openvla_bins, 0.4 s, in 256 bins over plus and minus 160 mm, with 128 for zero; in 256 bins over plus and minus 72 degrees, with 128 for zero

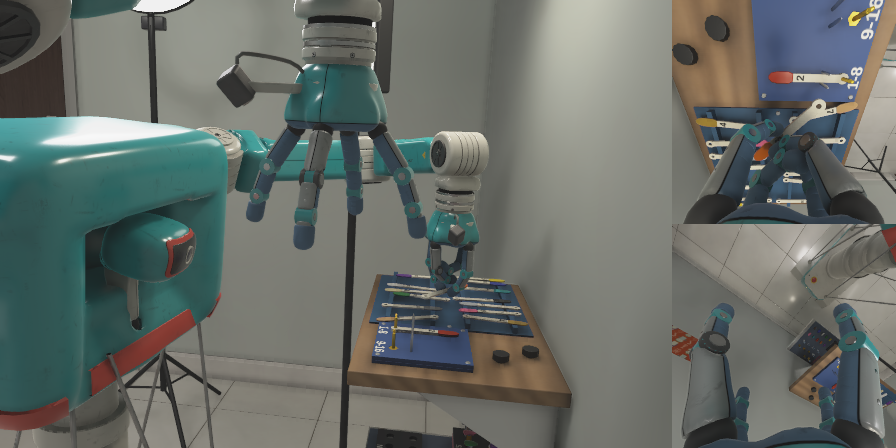R -2 -6 494, -4 98 21, 29 -19 94, 126, tips 0 -73 123, 72 0 123, 0 72 123, -72 0 123. L 178 101 923, -4 98 21, -79 10 -60, 0, tips 0 -12 106, 10 0 123, 0 16 78, -10 0 123. Base. Camera 355, 3 -98 -21

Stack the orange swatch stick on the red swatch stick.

128 128 128 128 128 128 255 128 128 128 128 128 128 128 128 128 128 128 128 106 134 98 125 190 143 0 128 128 128 128 128 128 128 128 128 128 128 128 128 128 128
